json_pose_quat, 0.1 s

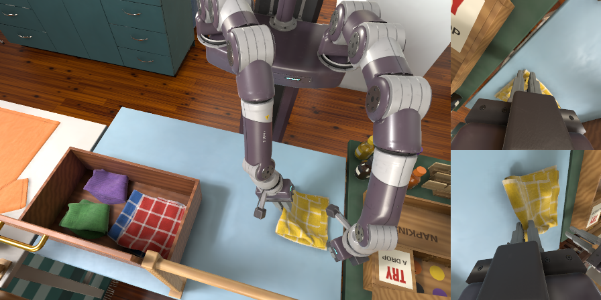R 459 140 869, 1 47 -88, -3 88 47, 12. L 549 300 869, -8 -1 -100, 58 -82 -4, 13. Base. Camera 810 39 1657, -53 -14 -84, -27 96 1
{"right": {"position": [0.459, 0.140, 0.869], "rotation": [0.007, -0.015, 0.970, 0.243], "gripper": 0.012}, "left": {"position": [0.549, 0.300, 0.869], "rotation": [0.007, -0.952, -0.303, 0.039], "gripper": 0.013}, "base": [0.000, 0.000, 0.000]}

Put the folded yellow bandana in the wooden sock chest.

{"right": {"position": [0.462, 0.141, 0.908], "rotation": [0.007, -0.010, 0.975, 0.223], "gripper": 0.008}, "left": {"rotation": [0.008, -0.952, -0.303, 0.038]}}
